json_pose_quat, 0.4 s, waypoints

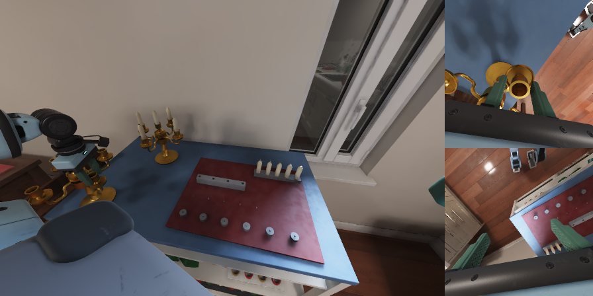R 335 -147 480, 0 0 -100, 0 100 0, 110. L 250 616 196, 0 4 -100, -80 -59 -3, 42. Base. Head 30 36. Camera 166 44 585, 70 40 -59, 50 -87 0
{"right": {"position": [0.335, -0.147, 0.480], "rotation": [0.002, 0.001, 1.000, 0.001], "gripper": 0.110}, "left": {"position": [0.250, 0.616, 0.196], "rotation": [0.018, -0.892, 0.451, 0.008], "gripper": 0.042}, "base": [0.000, 0.000, 0.000], "head": [0.525, 0.635]}

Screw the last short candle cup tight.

{"right": {"position": [0.335, -0.146, 0.480], "rotation": [0.000, 0.001, 1.000, 0.000]}, "left": {"position": [0.250, 0.617, 0.196], "rotation": [0.023, -0.993, 0.115, 0.003]}}
